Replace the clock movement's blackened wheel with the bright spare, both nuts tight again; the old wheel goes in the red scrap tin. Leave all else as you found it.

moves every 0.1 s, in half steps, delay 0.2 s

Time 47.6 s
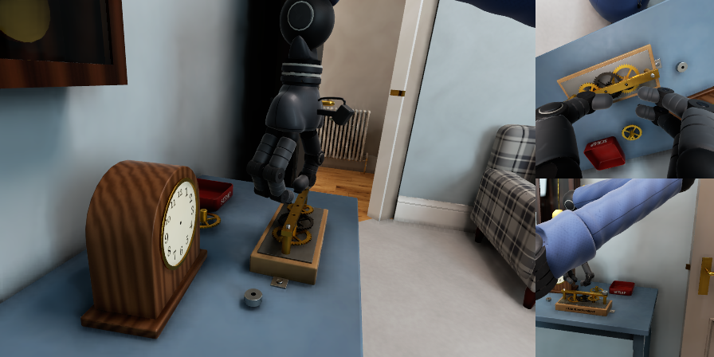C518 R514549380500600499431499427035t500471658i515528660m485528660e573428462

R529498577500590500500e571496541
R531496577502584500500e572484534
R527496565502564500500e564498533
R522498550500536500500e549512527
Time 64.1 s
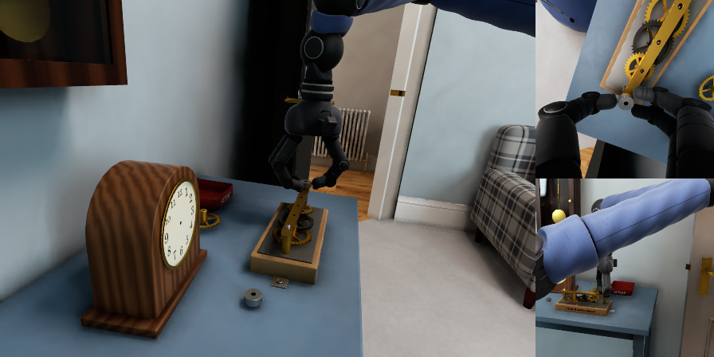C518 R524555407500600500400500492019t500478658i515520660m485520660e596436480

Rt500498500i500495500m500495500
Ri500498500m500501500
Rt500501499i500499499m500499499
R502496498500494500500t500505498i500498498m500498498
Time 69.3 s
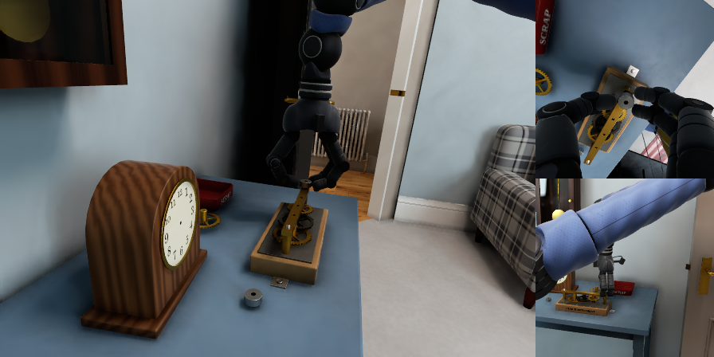C518 R523555407500600500600500508024t500476658i515523660m485522660e596426475

R500498498500596500500
R502498498500596500500e503512508
R502498500500598500500
R502498500500598500500e505514508
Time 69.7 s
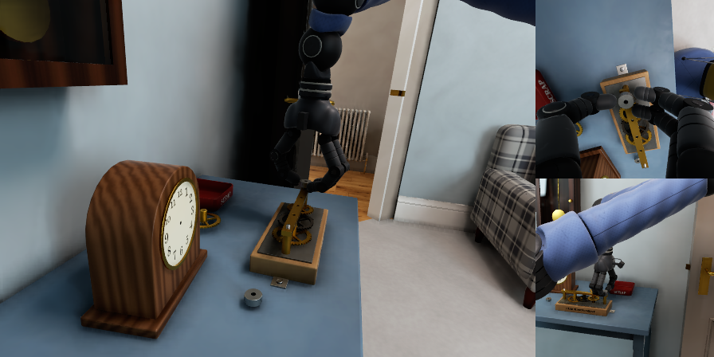C518 R523555407500600500579500439024t500476658i515523660m485522660e596429477

R504498498500596500500
R504496498500594500500e503514508
R502496498500594500500
R502498498500592500500e503514508
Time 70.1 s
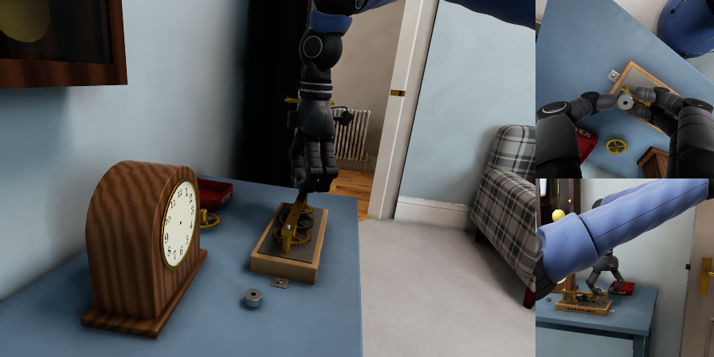C518 R524555407500600500518500402024t500476658i515523660m485522660e597431478

R504498498500592500500
R504498496500592502500e505512508
R502498496500594502500
R502498496500592500500
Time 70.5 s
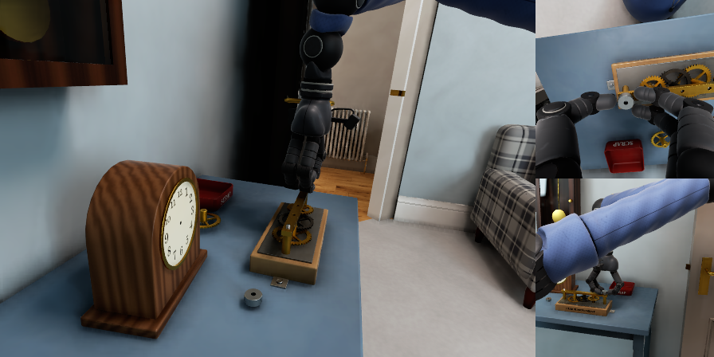C518 R524555407500600500450500413024t500476658i515523660m485522660e597434479

R502498496500590500500e501514506
R502496496500592500500t500503500i500498500m500498500
R502496496500592500500t500506500i500495500m500495500e503510506
R502498496500594500500
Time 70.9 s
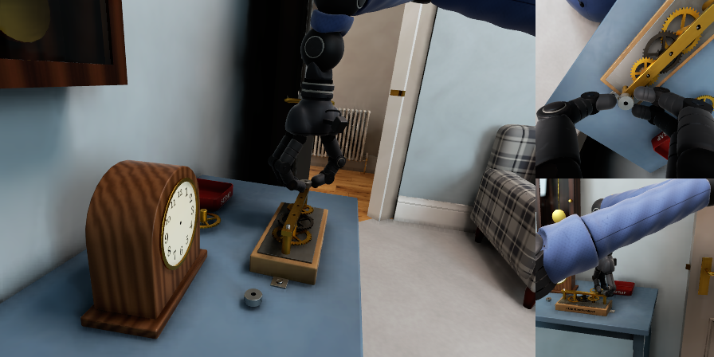C518 R524555407500600500406500466023t500476658i515523660m485522660e597436480

R500498496500572500500i500495500m500495500e503510506
R500498496500534502500t500497500i500495500m500495500
Ri500495500m500501500
R500498498500500500500t500499500i500499500m500499500
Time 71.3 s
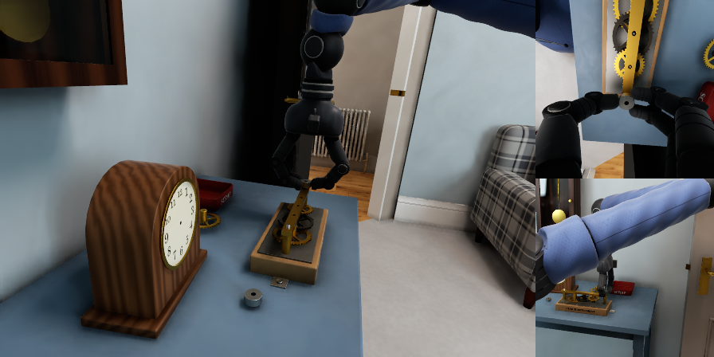C518 R524555407500600500403500524014t500481658i515517660m485517660e596437480

R502498498t500503499i500499499m500498498
R502498498500478500500t500505498i500498498m500495498
R502496498500442500500m500496498e504496502
R502496500500418500500
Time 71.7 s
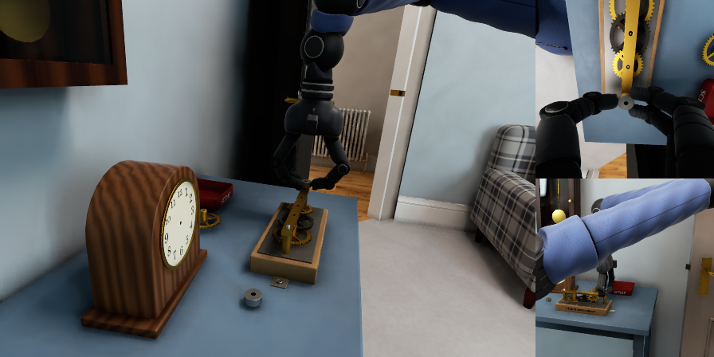C518 R524555407500600500403500523014t500480658i515515660m485517660e597437480

R500496498500408500500t500504498i500497498m500496498e504494500
R500496498502408500500
R500496498502408500500e502492498
R500496498500408500500t500505498i500496499m500495498
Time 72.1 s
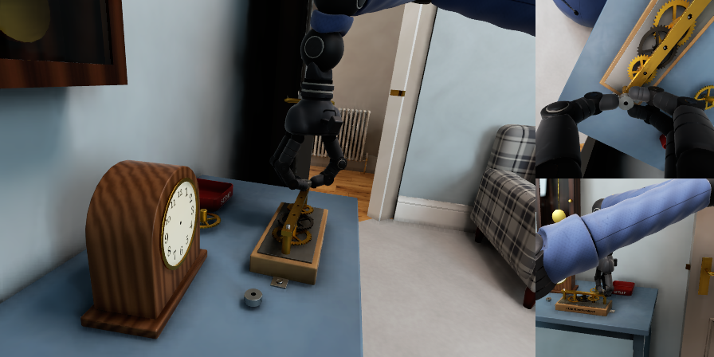C518 R524555407500600500407500462012t500481658i515515659m485515660e597436480

R500496498500406500500e504492498
R498496498502408500500t500506498
R498496498502406500500
R498496498500404500500e504492498
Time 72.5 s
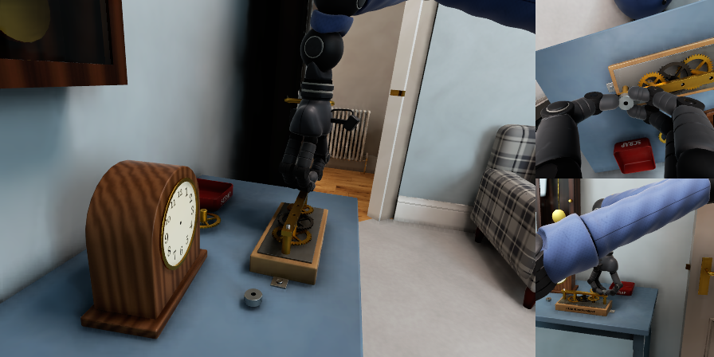C518 R524555407500600500454500411011t500481658i515514659m485515660e597434479

R500496498500404500500
R500496496502404500500
R498496496502404500500e497492494
R498496496502404500500
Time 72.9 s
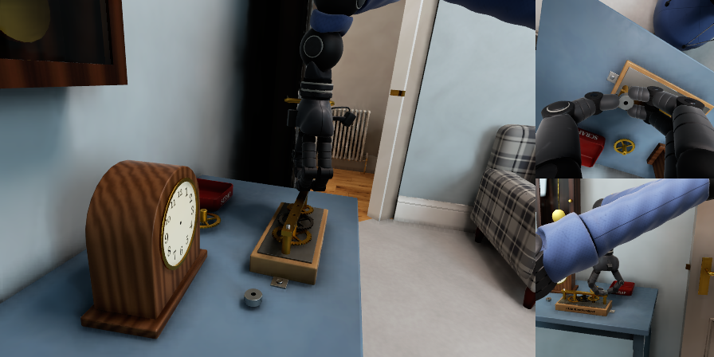C518 R524555408500600500524500403011t500481658i515514659m485515660e597431478

R499496494500404500500e499490494
R499496494500402500500
R499496494502402500500
R499496494502404500500e497490494
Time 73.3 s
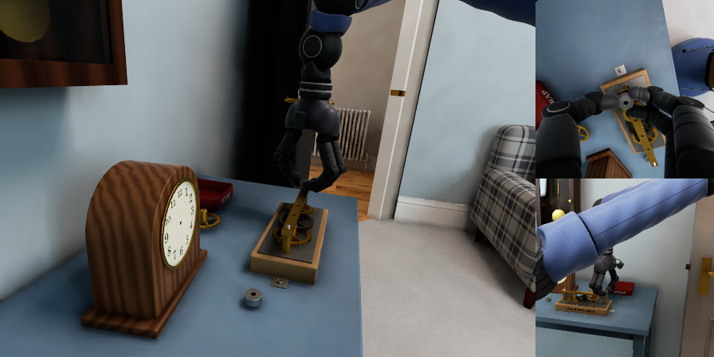C518 R523555407500600500583500444011t500481658i515514660m485515660e597429477

R499496494500404500500
R501496494500402500500e502490496
R501496494502404500500
R501496494502404500500e499490494
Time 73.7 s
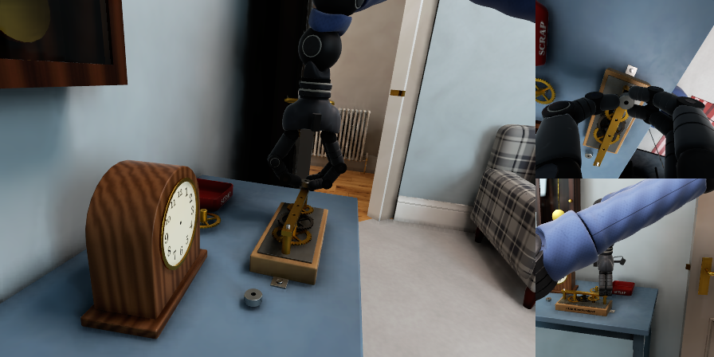C518 R523555407500600500599500514010t500482658i515514660m485515660e596427475

R503496494500404500500
R504496496500404500500e501490494
R504496496500402500500
R504496496502404500500
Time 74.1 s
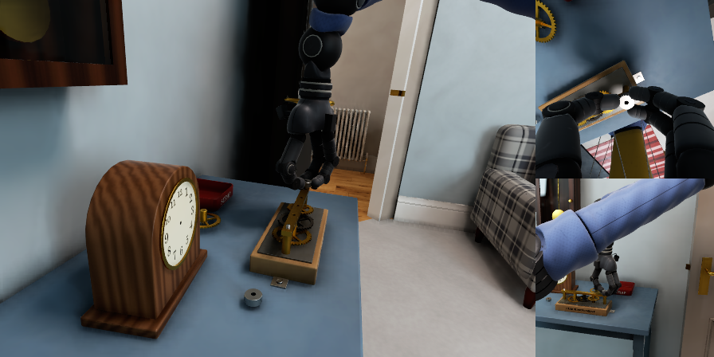C518 R523555407500600500564500577010t500482658i515515660m485515660e596424474

R504496496502402500500e502490496
R504496496500402500500
R504496498500402500500e504488496
R504496498500402500500
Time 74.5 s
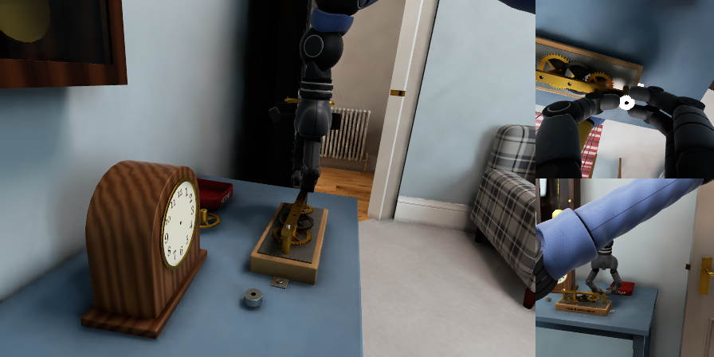C518 R524555406500600500496500600010t500482658i515515660m485515660e596421472

R502496498502418500500t500503499i500497499m500497499
R502496498500456500500t500501500i500499500m500499500
R502496498500502500500t500499500i500501500m500501500
R500498498500550500500t500497500i500503500m500502500e500506502
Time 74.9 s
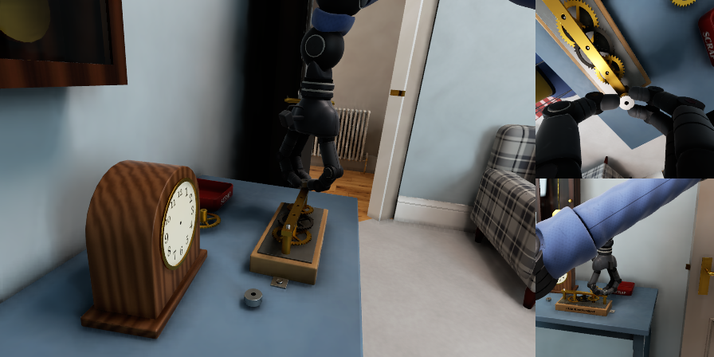C518 R524555406500600500437500578011t500482658i515515660m485516660e596418471

R500498498500584500500t500496499i500504499m500503499
R500498498500596500500t500495500i500506500m500505499
R500498498500596500500t500496500i500506500m500505499e499516508
R500498496500598500500t500499500m500503500
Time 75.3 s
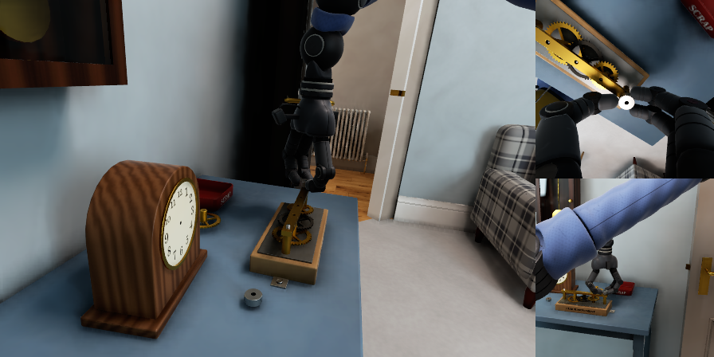C518 R524555407500600500474500597018t500478658i515518660m485519661e596419471

R500496496500598500500i500501500
R500498498500598500500e501516510
R498498498500596502500
R500498498500596502500e503514508
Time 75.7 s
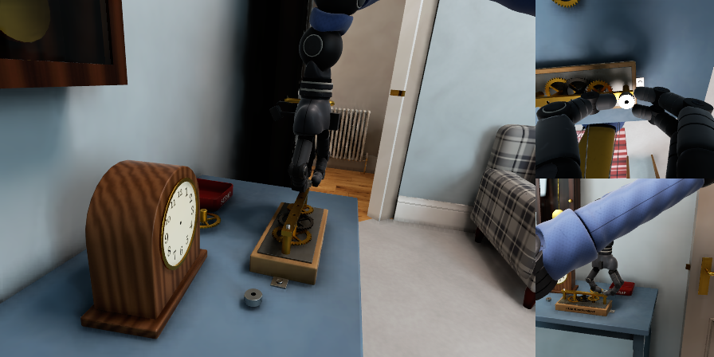C518 R524555406500600500546500589024t500476658i515523660m485523660e596423473

R500498500500596500500
R500496500500596500500
R500496500500598500500e503516510
R502498500500598500500
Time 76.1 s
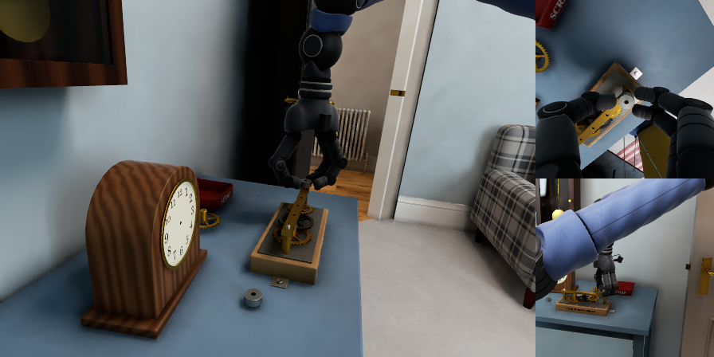C518 R523555407500600500594500535023t500477658i515522660m485523660e596425474

R502498498500596500500e501514508
R502498498500596500500
R502496498500596500500e503514508
R502498500500598500500
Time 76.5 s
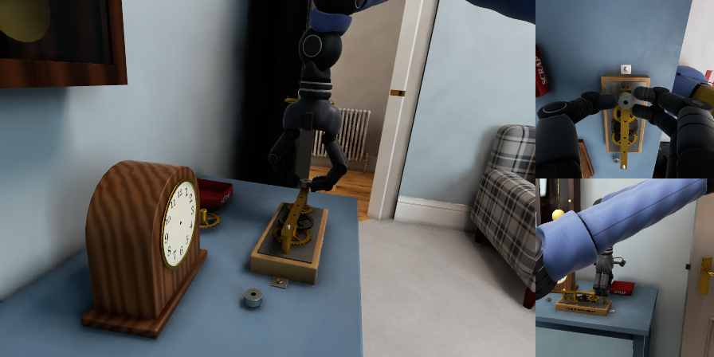C518 R523555407500600500593500463023t500477658i515522660m485523660e597428476

R502498500500598500500e505512508
R502498498500596500500
R502496498500596500500
R504498498500594500500e503514508
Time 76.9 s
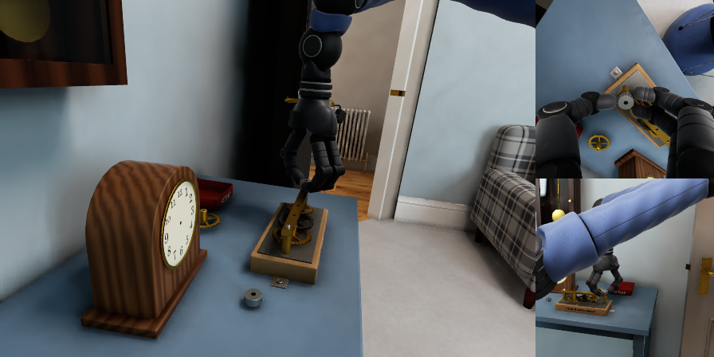C518 R524555408500600500543500410023t500477658i515522660m485523660e597430477

R504498498500592500500
R502496496500592500500
R502498498500594500500e503514506
R502498498500592500500
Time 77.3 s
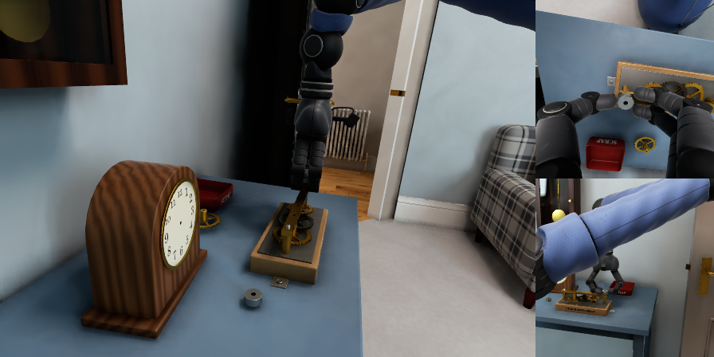C518 R524555407500600500474500403023t500477658i515522660m485523660e597432478

R502496496500592500500e503512506
R504498496500592500500
R502498496500594502500e500512504
R502498496500592502500t500505500i500495500m500495500
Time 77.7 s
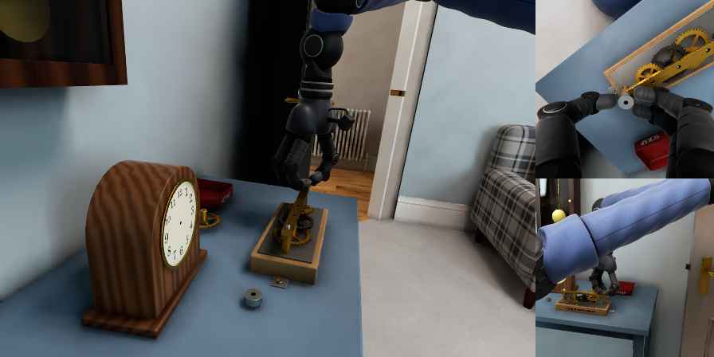C518 R524555407500600500418500443023t500477658i515522660m485523660e597435479

R502496496500594500500
R502498496500586500500i500495500m500495500e500512504
R500498496500552500500t500503500i500495500m500495500
R500496496500518500500t500498500i500495500m500495500
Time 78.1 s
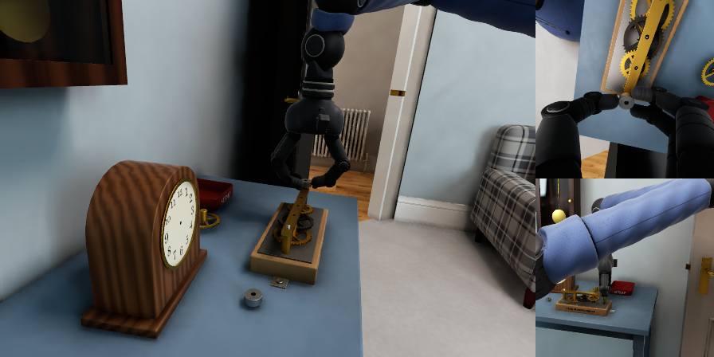C518 R524555407500600500400500510016t500480658i515518660m485519660e597437480

Rt500499500i500499500m500499500
Rt500501499i500499499m500499499
R502498498500492500500t500505497i500498498m500498497
R502498498500460500500t500506497i500497498m500496498
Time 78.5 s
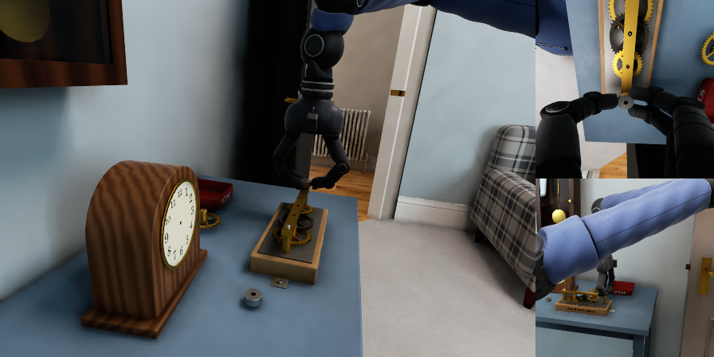C518 R524555407500600500403500525014t500479659i515515661m485516661e597437480

R502498498500426500500m500496498e502494498
R500496498502410500500t500506498i500496498m500495498
R500496498502408500500
R500496500500408500500e506494499
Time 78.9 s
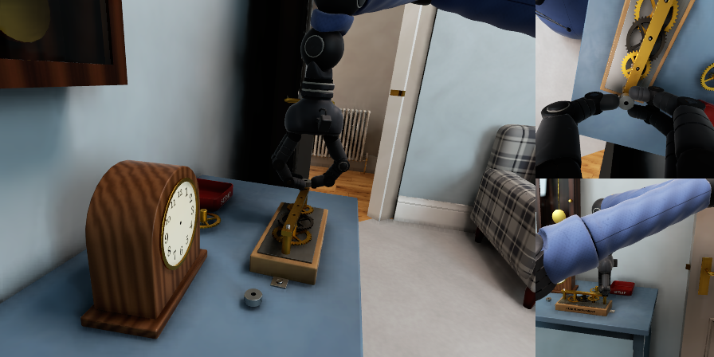C518 R524555407500600500401500488011t500481658i515515659m485515660e597437480

R500496500500408500500
R498496498502408500500
R498496498502408500500e500492496
R498496496500406500500
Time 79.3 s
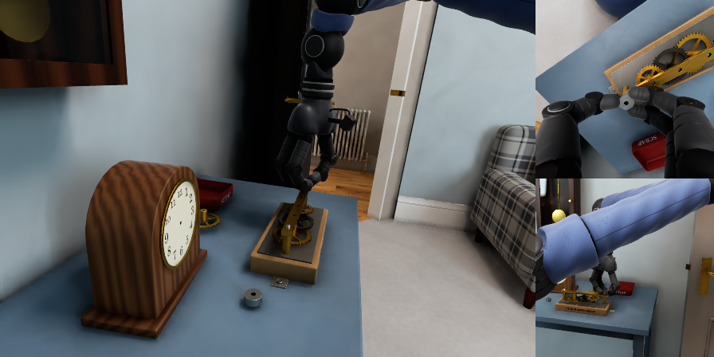C518 R524555407500600500432500427011t500482658i515514659m485515660e597434479

R498498496500406500500e500494496
R498498496502404500500
R498496496502402500500e497490494
R498496496500404498500
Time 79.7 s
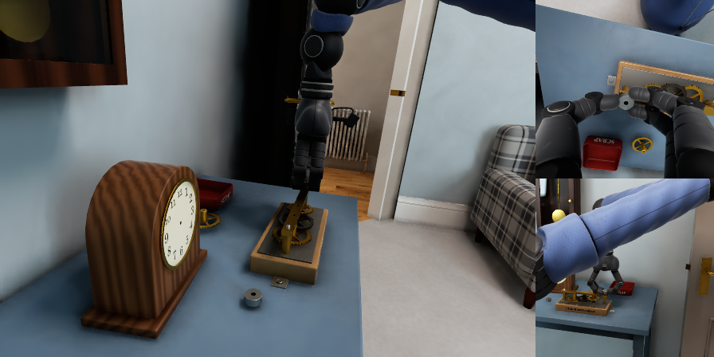C518 R524555408500600500496500400011t500482658i515514659m485515660e597432478

R499498494500404500500e499492494
R499498494502402500500
R499496494502402500500
R499498494500404500500e500492496
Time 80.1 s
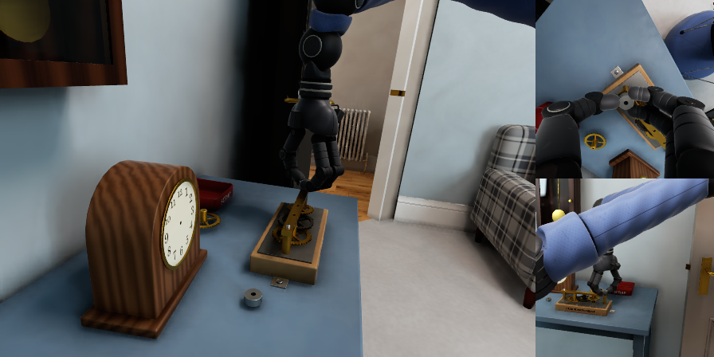C518 R524555408500600500565500424011t500482658i515514659m485515659e597430477

R499498494500402500500
R499496494502404500500
R501498494502404500500e499490494
R501498494500402500500
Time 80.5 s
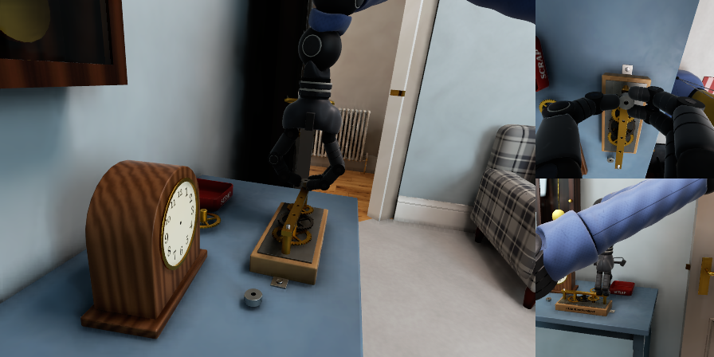C518 R523555407500600500599500487010t500482658i515514659m485515660e597427476

R501496494500402500500e502490496
R502498496502404500500
R504498496502404500500e499490494
R504498496500404500500
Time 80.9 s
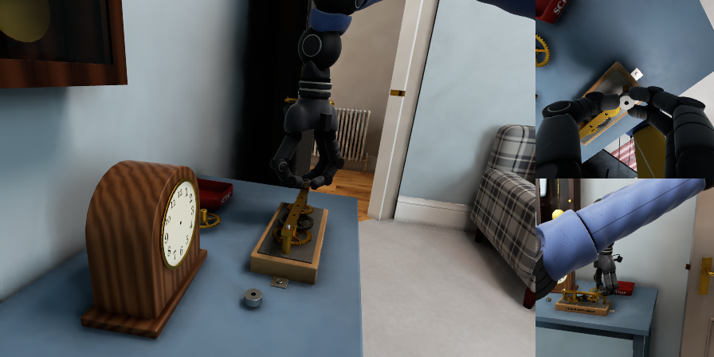C518 R523555407500600500582500557010t500482658i515515659m485515660e596425474

R504498496500402500500e504492498
R504498498500404500500
R504498498502404500500e502490496
R504498498502404500500
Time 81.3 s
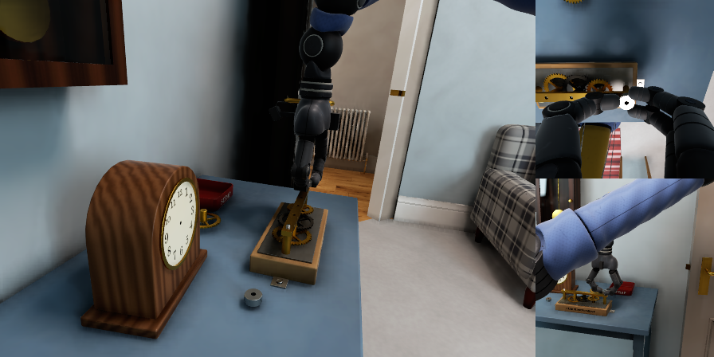C518 R524555406500600500523500597010t500482658i515515659m485515660e596422473

R502496498500402500500e504490496
R502498498500406500500
R502498498500436500500
hold
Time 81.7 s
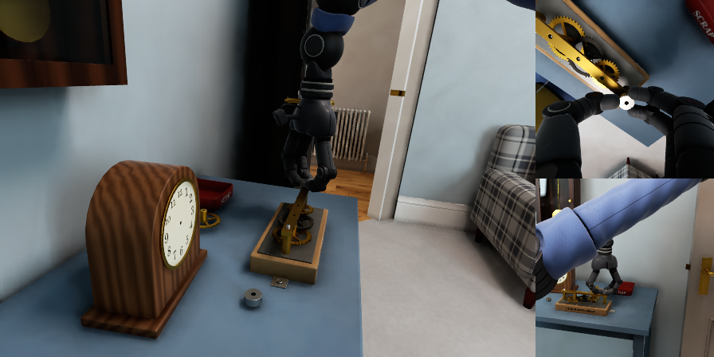C518 R524555406500600500452500588010t500482658i515515659m485515660e596419471

hold
hold
R502496498500500500500
R502494498
R500490498
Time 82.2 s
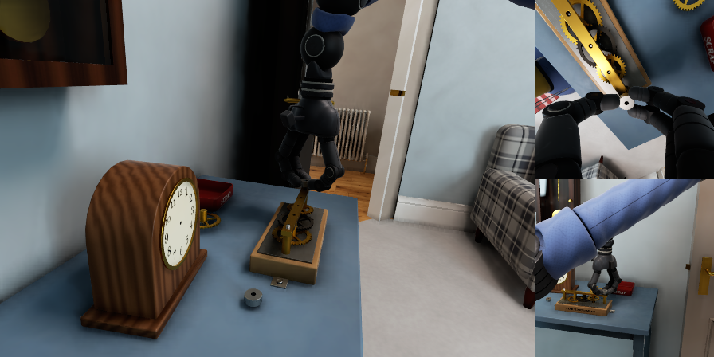C518 R524555406500600500436500577010t500482658i515515659m485515660e596418471

R500488498
R502488498
R502488498
R500490498
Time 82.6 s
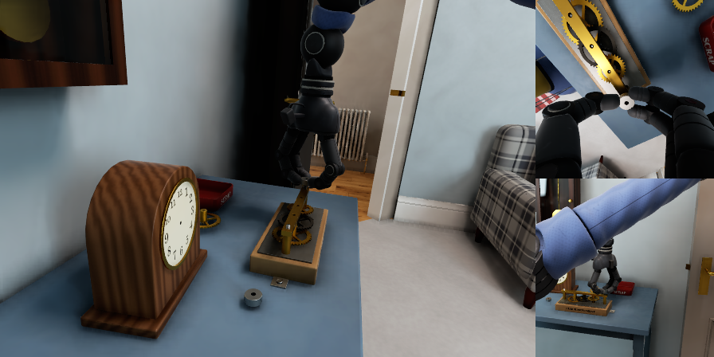C518 R524554406500600500436500577010t500482658i515515659m485515660e597418471

R500494498
hold
hold
R509484509502510500500e517492504
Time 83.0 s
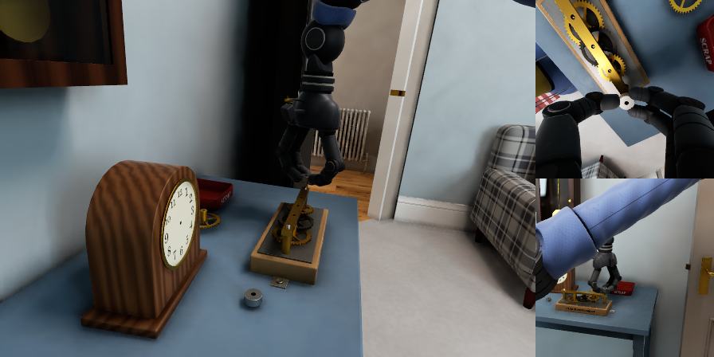C518 R524552407500600500436500577010t500482658i515515659m485515660e598417471

R517472522502524500500e536492512
R529476543500550500500e557506528
R537490560500574500500e571522542
R542498568500588500500e575530544
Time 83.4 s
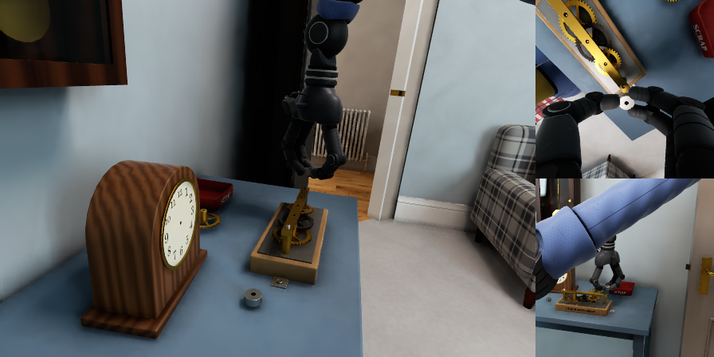C518 R526549410500600500447500585010t500482658i515515659m485515660e602416472

R541502566500590500500e573532540
R539514562500588500500e564536537
R537528558502588500500e554544536
R530546549502590500500e538550532
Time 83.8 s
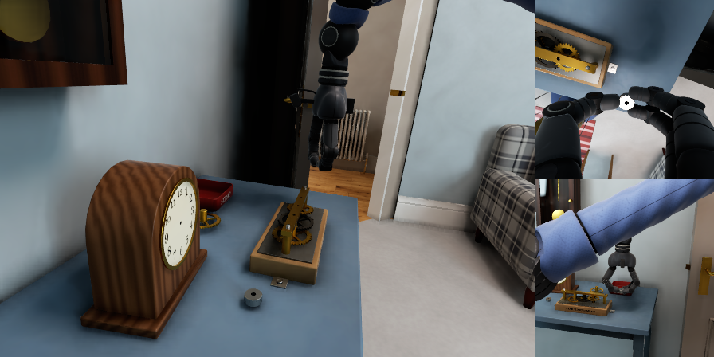C518 R535549425500600499509501600010t500482658i515515659m485515660e617421480

R522562536502588500500
R514572521502574500500e503576532
R507570509500556500500e497580528
R504558502500532500500
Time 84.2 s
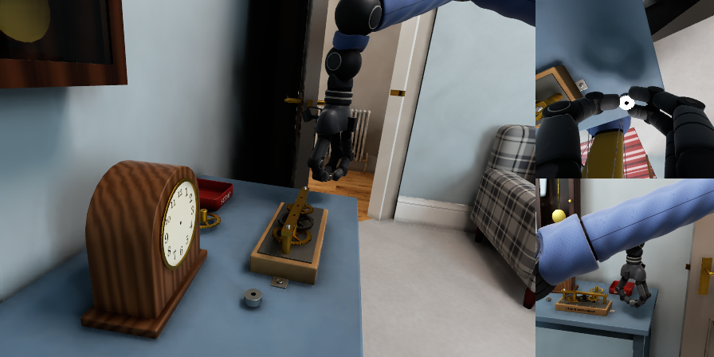C518 R541561435500600500568500573010t500482658i515515659m485515660e626431487

R502540498
R502524496
R500514498
R502506498t500505497i500497500m500495498
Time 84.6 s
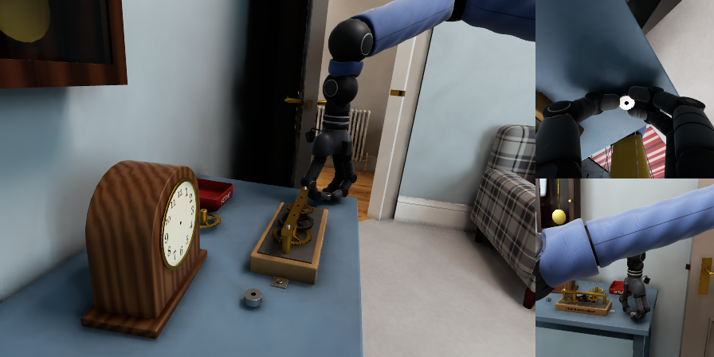C518 R542573436501600500581500558010t500482658i515515659m485515660e624443491

hold
hold
hold
R500498498t500504498i500497499m500496498
